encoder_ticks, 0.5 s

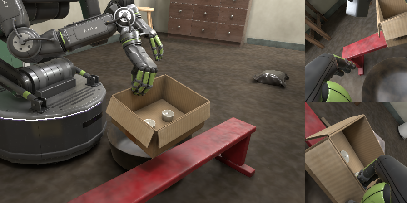R joints 30 9 -39 92 -5 -95 43, 507 -108 386, -11 -15 -98, 98 -20 -8, 13, tips 16 25 125, 22 53 126, 5 52 125, -13 49 122, -27 49 109. L joints 8 5 -25 126 -8 -97 23, 411 108 443, 0 0 -100, -100 0 0, 96, tips 15 12 123, 21 -106 124, 4 -106 125, -13 -107 122, -28 -104 102. Torso joints 18. Camera 849 -821 690, -35 85 -39, 91 41 6
2384,2145,1601,3096,1989,971,2543,13,16,25,125,22,53,126,5,52,125,-13,49,122,-27,49,109,2137,2109,1768,3476,1962,947,2312,96,15,12,123,21,-106,124,4,-106,125,-13,-107,122,-28,-104,102,18

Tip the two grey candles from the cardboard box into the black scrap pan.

2412,2114,1648,3094,2155,893,2677,0,17,63,109,19,30,115,5,43,120,-12,44,119,-27,49,109,2137,2109,1768,3477,1962,947,2312,96,15,12,123,21,-106,124,4,-106,125,-13,-107,122,-28,-104,102,18
